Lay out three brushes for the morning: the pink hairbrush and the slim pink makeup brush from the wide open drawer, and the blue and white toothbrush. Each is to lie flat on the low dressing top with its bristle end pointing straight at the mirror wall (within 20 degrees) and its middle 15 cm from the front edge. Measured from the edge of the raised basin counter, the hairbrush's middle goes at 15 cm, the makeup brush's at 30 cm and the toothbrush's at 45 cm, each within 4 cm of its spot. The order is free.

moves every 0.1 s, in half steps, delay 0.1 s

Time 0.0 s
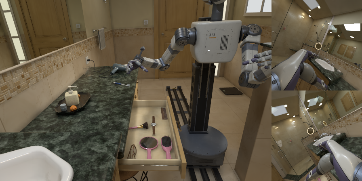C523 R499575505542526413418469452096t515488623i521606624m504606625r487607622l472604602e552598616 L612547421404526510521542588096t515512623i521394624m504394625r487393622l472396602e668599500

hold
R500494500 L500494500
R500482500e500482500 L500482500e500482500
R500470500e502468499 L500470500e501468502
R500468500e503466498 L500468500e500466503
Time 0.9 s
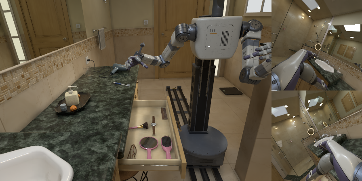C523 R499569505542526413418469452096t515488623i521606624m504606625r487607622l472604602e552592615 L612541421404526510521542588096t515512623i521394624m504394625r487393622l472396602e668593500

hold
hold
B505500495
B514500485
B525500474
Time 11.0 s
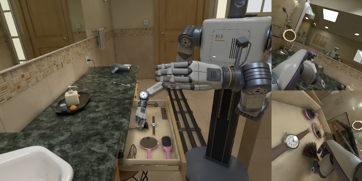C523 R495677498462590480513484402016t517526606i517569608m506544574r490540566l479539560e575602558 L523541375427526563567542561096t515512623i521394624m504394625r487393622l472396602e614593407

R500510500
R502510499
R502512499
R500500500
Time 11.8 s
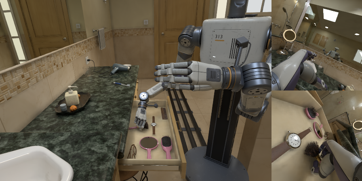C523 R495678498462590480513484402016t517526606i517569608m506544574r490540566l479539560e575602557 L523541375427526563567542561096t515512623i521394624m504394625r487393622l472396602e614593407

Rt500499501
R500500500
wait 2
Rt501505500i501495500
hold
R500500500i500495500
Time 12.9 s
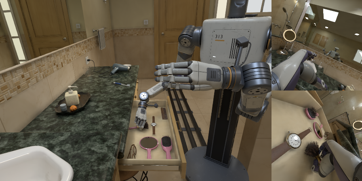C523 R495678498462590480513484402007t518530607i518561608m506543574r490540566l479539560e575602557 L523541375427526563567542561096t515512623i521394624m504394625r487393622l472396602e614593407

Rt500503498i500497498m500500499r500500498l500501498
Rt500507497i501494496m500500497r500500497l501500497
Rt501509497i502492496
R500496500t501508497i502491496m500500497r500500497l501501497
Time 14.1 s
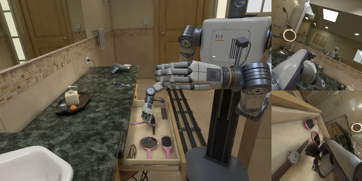C523 R508668497462590481513484402004t518533606i518560608m506544565r490541558l479540552e586597563 L523541375427526563567542561096t515512623i521394624m504394625r487393622l472396602e614593407

R529490498m500501498r499501499l500501499
hold
hold
Rt501508496r500502499
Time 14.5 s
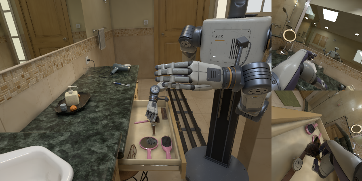C523 R514666497462590480513484402005t518533606i518560608m506545563r490542557l478542551e592594564 L523541375427526563567542561096t515512623i521394624m504394625r487393622l472396602e614593407

hold
R500496500499502498500
R500488500498510494500e497488515
R502476499496518491500e497478525
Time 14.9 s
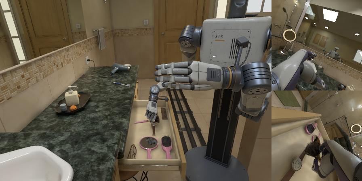C523 R514665497462591480511483402005t518533606i518560608m506545563r490543556l478542551e592594564 L523541375427526563567542561096t515512623i521394624m504394625r487393622l472396602e614593407

R502468499494524489500
R503464500495526486500
R504458499495530484500e519484511
R504456499495534484500e515478516
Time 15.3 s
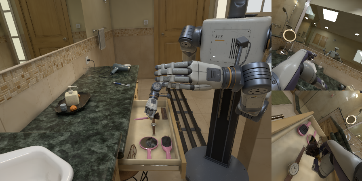C523 R514658497468593483492480402005t518533606i518560608m506545563r490543556l478542551e594591568 L523541375427526563567542561096t515512623i521394624m504394625r487393622l472396602e614593407

R503456498495534486500e519482511
R503456498495534486500e529492495
R503458498496534485500e542506476
R502458499496534485500e550518457
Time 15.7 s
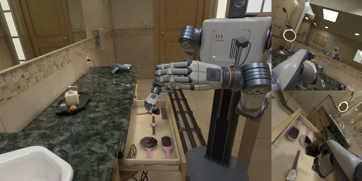C523 R515649497474596487466479409005t518533606i518560608m506545563r490543556l478542551e598587569 L523541375427526563567542561096t515512623i521394624m504394625r487393622l472396602e614593407

R500458497497534487500
R499460498497534487500
R496464498499536488500e529522455
R492466499499536488500e516518465
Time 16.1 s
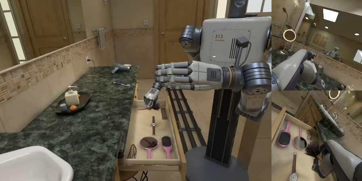C523 R515640496481598491442481421005t518533606i518560608m506545563r490543556l478542551e608592559 L523541375427526563567542561096t515512623i521394624m504394625r487393622l472396602e614593407

R489468499499536488500e506520465
R486472498500536490500e499524466
R482474496501536492500e492526466
R479476496500536493500e486528465
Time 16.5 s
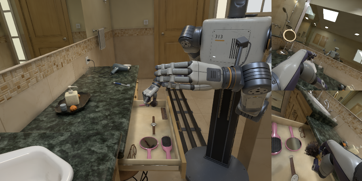C523 R513634496487599495421487440005t518533606i518560608m506545563r490543556l478542551e610596552 L523541375427526563567542561096t515512623i521394624m504394625r487393622l472396602e614593407

R476480498500536493500e479530466
R473484498500536493500e472532466
R469486496501536494500e462532466
R465490494501538494500e456532468
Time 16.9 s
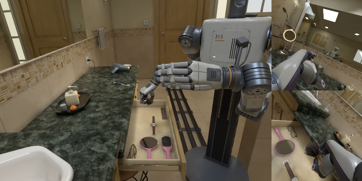C523 R508630496491600497407491463005t518533606i518560608m506545563r490543556l478542551e606603544 L523541375427526563567542561096t515512623i521394624m504394625r487393622l472396602e614593407

R462492496501536494500e450530470
R459496496502536496500e445528471
R456498496503536498500e441526472
R455498497503536498500e437522473
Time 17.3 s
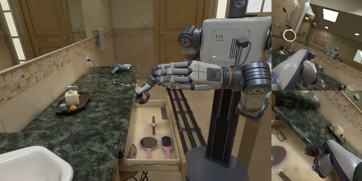C523 R500629495494600500401494490005t518533606i518560608m506545563r490543556l478542551e595609538 L523541375427526563567542561096t515512623i521394624m504394625r487393622l472396602e614593407

R455498497500538497500e435520474
R454500495500538497500e432516477
R455500494502536499500e429512476
R455498497503536498500e429508476
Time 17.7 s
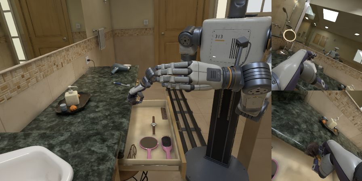C523 R490628494497600502402496517005t518533606i518560608m506545563r490543556l478542551e582613532 L523541375427526563567542561096t515512623i521394624m504394625r487393622l472396602e614593407

R455498497503536498500e429504476
R454498495503538500500e427500477
R455500497503536500500e431500475
R455500497503536498500e438500462
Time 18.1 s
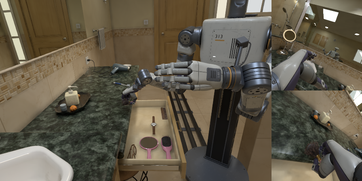C523 R480628494498600505410496544005t518533606i518560608m506545563r490543556l478542551e566614527 L523541375427526563567542561096t515512623i521394624m504394625r487393622l472396602e614593407

R455498497503536498500
R454498495503538500500
R454500495503538500500
R455500494504536499500
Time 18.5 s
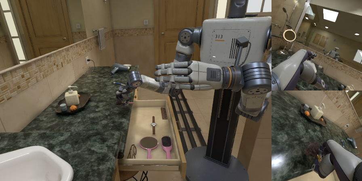C523 R470628493501600506425496567005t518533606i518560608m506545563r490543556l478542551e554614517 L523541375427526563567542561096t515512623i521394624m504394625r487393622l472396602e614593407

R455498497504536499500
R455498497504536502500e455482438
R455498497504536502500e459478430
R456500496506536501500
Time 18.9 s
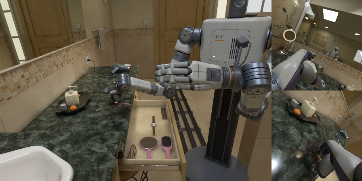C523 R460628493503600509446494584005t518533606i518560608m506545563r490543556l478542551e543611505 L523541375427526563567542561096t515512623i521394624m504394625r487393622l472396602e614593407

R456500496506536501500
R455500497504538502500e449462443
R453498498504538502500e452456434
R454500495504536502500e450450438
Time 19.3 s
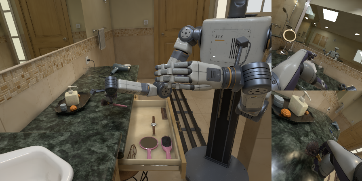C523 R451628492505599511471491595005t518533606i518560608m506545563r490543556l478542551e533604492 L523541375427526563567542561096t515512623i521394624m504394625r487393622l472396602e614593407

R455500494507536502500e446440446
R456506496507534502500e443432455
R458518497505534504500e437426467
R465532497504528502500e439430486
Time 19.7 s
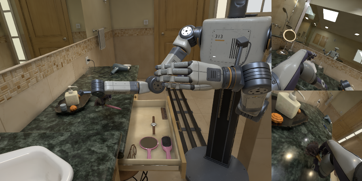C523 R441629491507599513497487599005t518533606i518560608m506545563r490543556l478542551e521591480 L523541375427526563567542561096t515512623i521394624m504394625r487393622l472396602e614593407

R480548497503516500500
R492554499501506502500
R498548501
R500534500t500505498i501493497
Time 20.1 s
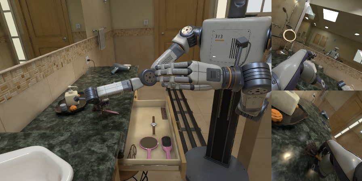C523 R437639491508599515509485598005t518533606i518560608m506545563r490543556l478542551e511580479 L523541375427526563567542561096t515512623i521394624m504394625r487393622l472396602e614593407

R500518500500500500500t500501500i500498500
Rt500498500i500501500
Rt500496501i500503500
Rt500493499i500507499m500500501r500499501l500500501
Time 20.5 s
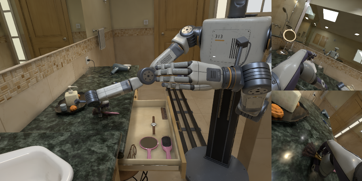C523 R437642491508599515509485598007t518532606i518561609m506545563r490543556l478542551e509578480 L523541375427526563567542561096t515512623i521394624m504394625r487393622l472396602e614593407

Rt499492500i499508499m500499505r500498504l500498504
Rt499496500m500498507r500499503l500499503
Ri499502500m500499507r500498506l501498505
Rt500501500m500500506r500499504l500500503
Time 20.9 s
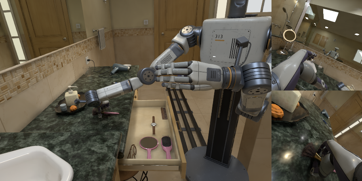C523 R437642491508599515509485598017t517524606i517569607m506543569r490542559l478540554e510578480 L523541375427526563567542561096t515512623i521394624m504394625r487393622l472396602e614593407

Rt500501500m500501504r500500504l500500503
Rr500500502l500500502
Rr500500502
Rm500500501r500500502
R500494500i500499500r500499502l501499502
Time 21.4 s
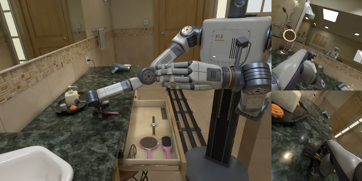C523 R437642491508599515509485598016t517525607i517569608m506544573r490541564l478540558e510578480 L523541375427526563567542561096t515512623i521394624m504394625r487393622l472396602e614593407

R500474500t500503499i501496499m500500499r500499500l501500500
R501452504t500501500i500499500m499500500r500500501l501500501
R504434522501502504500
R508430547500506510500m500500501r500500501
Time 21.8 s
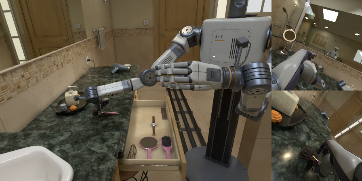C523 R437635492507599514509485598014t517527606i517567607m506544573r490540566l479539559e511580480 L523541375427526563567542561096t515512623i521394624m504394625r487393622l472396602e614593407

R514452575501508514500e539552521
R517472598502510519500e540552522
R519484611501510522500e539550531
R518484609501510522500
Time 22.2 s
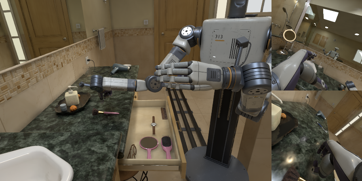C523 R440625509496599514517486598014t517526607i517568608m506544574r490540566l479539559e519591483 L523541375427526563567542561096t515512623i521394624m504394625r487393622l472396602e614593407

R519484611501510522500
R518484609500510520500
R518486609499512521500
R518486609499512521500
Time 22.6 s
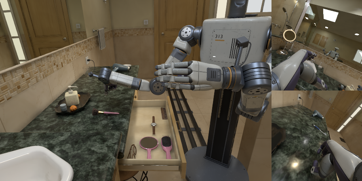C523 R444622532482597515526490596014t517526607i517568608m506544574r490540566l479539559e526599492 L523541375427526563567542561096t515512623i521394624m504394625r487393622l472396602e614593407

R517492608499510518500
R517498608499510516500
R517504608500512513500
R517510608500512510500
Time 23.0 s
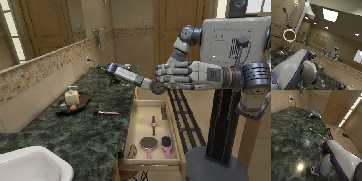C523 R447620556470594516534495594014t517526607i517568608m506544574r490540566l479539559e529603502 L523541375427526563567542561096t515512623i521394624m504394625r487393622l472396602e614593407

R516516606500512507500
R516522606500512507500
R516522606501512504500
R516524606501512504500e498494560
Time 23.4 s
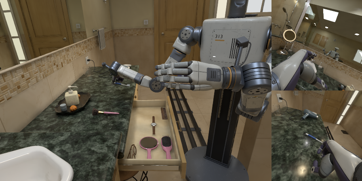C523 R450624579467593518543498590014t517526607i517568608m506544574r490540566l479539559e529603512 L523541375427526563567542561096t515512623i521394624m504394625r487393622l472396602e614593407

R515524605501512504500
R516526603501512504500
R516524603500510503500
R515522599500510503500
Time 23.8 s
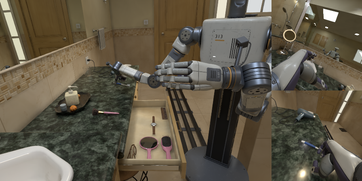C523 R454630602466592521550499586014t517526607i517568608m506544574r490540566l479539559e528601524 L523541375427526563567542561096t515512623i521394624m504394625r487393622l472396602e614593407

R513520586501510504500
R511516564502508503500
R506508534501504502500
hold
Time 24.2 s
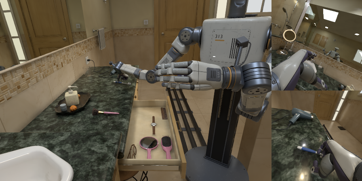C523 R456633618465591523556500583014t517526607i517568608m506544574r490540566l479539559e526597535 L523541375427526563567542561096t515512623i521394624m504394625r487393622l472396602e614593407

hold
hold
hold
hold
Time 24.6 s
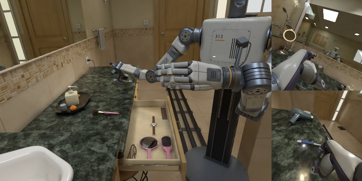C523 R456633618465591524556500583014t517526607i517568608m506544574r490540566l479539559e526596536 L523541375427526563567542561096t515512623i521394624m504394625r487393622l472396602e614593407

hold
hold
R502498529502492499500
R504498558504486495500
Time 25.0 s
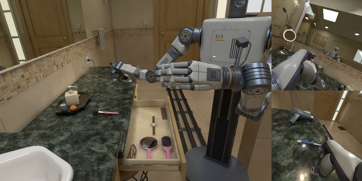C523 R456633619465591523555500583014t517526607i517568608m506544574r490540566l479539559e526596536 L523541375427526563567542561096t515512623i521394624m504394625r487393622l472396602e614593407

R504498578502480496500
R504500585500478500500
R505498579500478503500
R505496562497482502500
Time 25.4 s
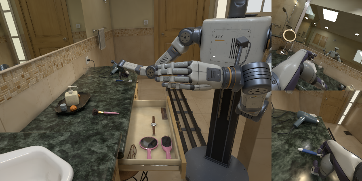C523 R457633635463591519542498591015t517526607i517568608m506544574r490540566l479539559e527592546 L523541375427526563567542561096t515512623i521394624m504394625r487393622l472396602e614593407

R502498536497490502500
hold
hold
hold
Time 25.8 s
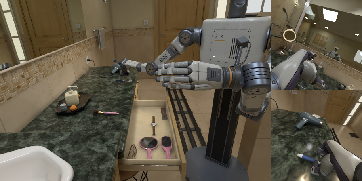C523 R457633642461591515536500593015t517526607i517568608m506544574r490540566l479539559e527588553 L523541375427526563567542561096t515512623i521394624m504394625r487393622l472396602e614593407

R501516504500496500500
R499534508501492502500
R499540508
R500536503
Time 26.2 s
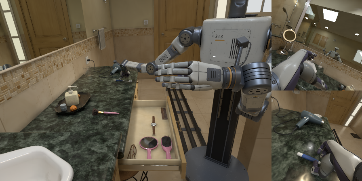C523 R457638643460591514533500594015t517526607i517568608m506544574r490540566l479539559e528588554 L523541375427526563567542561096t515512623i521394624m504394625r487393622l472396602e614593407

R500526500
R500520500
R500510500
hold
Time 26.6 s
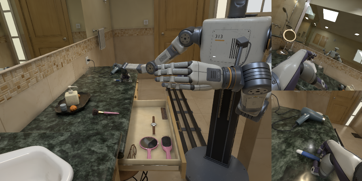C523 R457643643460590514533500594014t517526606i517568608m506544574r490540566l479539559e528587555 L523541375427526563567542561096t515512623i521394624m504394625r487393622l472396602e614593407

Rt500505500i501495500
hold
Ri501495500
Ri500495500
Ri500495500
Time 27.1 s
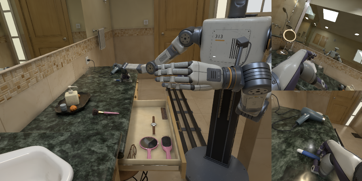C523 R457643643460590514533500594008t518530606i518563608m506544574r490540566l479539559e528587555 L523541375427526563567542561096t515512623i521394624m504394625r487393622l472396602e614593407

Rt499502500i500495500
Rt500503500i501495500
Rt500504500i501495500
Rt499500500i500499500
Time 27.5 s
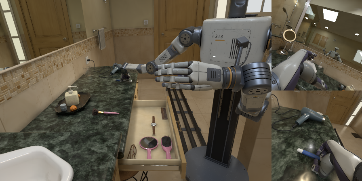C523 R457643643460590514533500594003t518533606i519557608m506544574r490540566l479539559e528587555 L523541375427526563567542561096t515512623i521394624m504394625r487393622l472396602e614593407

Rt500501498i500498498m500500499r500500499
Rt500504498i500496497m500500497r500500497l500500497
Rt501506498i501495497
R500498500t500505498m500500497r500500497
R500486500t500506498i501494498m500500497r500500497l501500498
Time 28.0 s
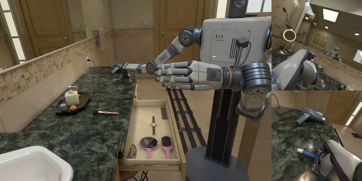C523 R457643643460590514533500594002t518534606i519557607m506544572r490540564l479539557e528587555 L523541375427526563567542561096t515512623i521394624m504394625r487393622l472396602e614593407

R498468501t500503498i501495498m500500497r500500497l501501498
R498448501t500501500i501497499m500500497r500500497l500501498
R500442500t500502499m500500497r500501498l500500498
R500462500i500497498l500501498
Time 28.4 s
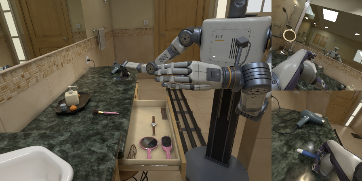C523 R457637643460590514533500594002t518534606i519557608m506544568r490540561l479540555e528588554 L523541375427526563567542561096t515512623i521394624m504394625r487393622l472396602e614593407

R500486500l500500499
hold
hold
R499498488503492498500
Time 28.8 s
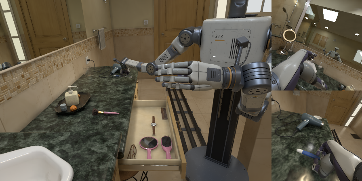C523 R457632643460590514533500594002t518534606i518557608m506544566r490541560l479540553e528588554 L523541375427526563567542561096t515512623i521394624m504394625r487393622l472396602e614593407

R497496477509482496500
R497496467511474494500
R496496462512470493500
R497496460515468493500
